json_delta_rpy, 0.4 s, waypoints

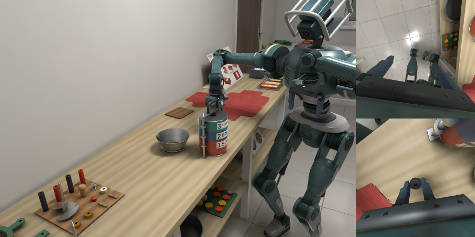R 373 -317 897, 1 0 -100, 99 17 1, 29. L 314 161 1061, 0 0 -100, 0 -100 0, 110. Base. Camera 1310 793 1526, -49 -77 -40, -83 55 -5

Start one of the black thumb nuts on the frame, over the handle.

{"right": {"position": {"x": 37.2, "y": 59.0, "z": 117.5}, "rotation": {"roll": 0.0, "pitch": 0.4, "yaw": 8.7}, "grip": 0.19}, "left": {"position": {"x": 0.0, "y": 0.1, "z": 0.0}}, "base": {"forward": 0.2, "left": 0.1, "turn_left": 0.0}}
